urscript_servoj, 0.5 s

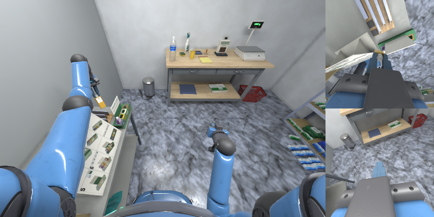R joints 12 -12 140 0 -71 0, 495 -305 1030, 83 -18 -53, -21 -98 0, 0. L joints 22 74 33 -2 -113 28, 681 471 1114, -10 0 -100, 77 -63 -8, 18. Torso joints 676. Base. Camera 110 1 1601, 68 1 -74, 1 -100 0
servoj([0.2108, -0.2011, 2.4507, -0.0023, -1.2333, 0.0047]) # right
rq_move(255) # right
servoj([0.3880, 1.2956, 0.5809, -0.0429, -1.9655, 0.4833]) # left
rq_move(207) # left
set_torso([0.676])
set_base([0.000, 0.000, 0.0000])

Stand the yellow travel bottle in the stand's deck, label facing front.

servoj([0.2084, -0.2014, 2.4518, -0.0040, -1.2338, 0.0059]) # right
servoj([0.1772, 1.1685, 0.6437, -0.2186, -1.8819, 1.1072]) # left
rq_move(217) # left
set_base([0.000, 0.000, -0.0001])
